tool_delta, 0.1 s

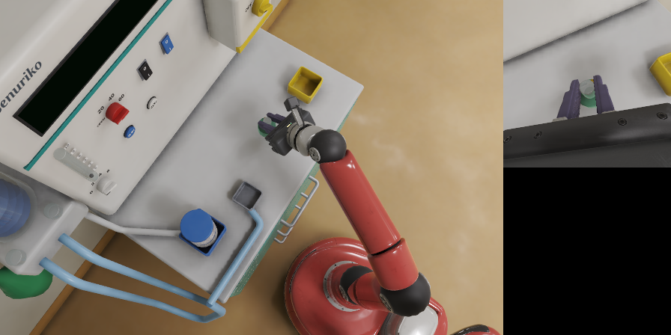R 30 961 406, -54 64 54, 70 0 71, 21. Camera 1917, -1 96 28, 100 1 0

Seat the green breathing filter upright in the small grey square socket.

R482454480506500495494
